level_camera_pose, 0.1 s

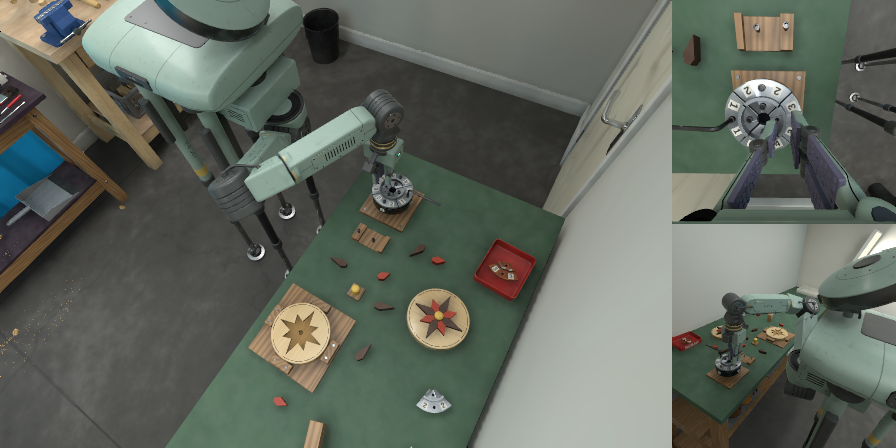R 35 877 617, 0 100 0, -85 0 53, 17. Base. Camera 996, -9 87 48, 99 11 0
R509719404500600500415500553017 B500500500

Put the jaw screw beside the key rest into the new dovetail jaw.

R507718402500600500411500546014
